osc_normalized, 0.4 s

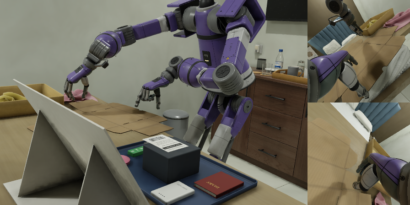R 643 -150 80, -11 -20 -97, 99 -14 -8, 31, tips 15 24 124, 21 70 125, 4 69 125, -12 70 122. L 380 -1 46, 17 -2 -99, -97 17 -17, 62, tips 15 6 124, 15 -100 125, 6 -44 74, -10 -40 66. Base. Camera 1156 1148 417, -56 -79 -25, -82 57 4

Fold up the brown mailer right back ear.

[0.000, 0.000, 0.000, 0.000, 0.000, 0.000, -0.46, 0.002, -0.209, -0.012, -0.034, 0.205, -0.018, 0.014, -0.148, -0.280, 0.014, -0.181, -0.310, 0.000, 0.000, 0.000, 0.000, 0.000, 0.000, -0.30, 0.000, 0.000, 0.000, 0.000, 0.000, 0.000, 0.000, 0.000, 0.000, 0.000, 0.000, 0.000, 0.000, 0.000, 0.000]
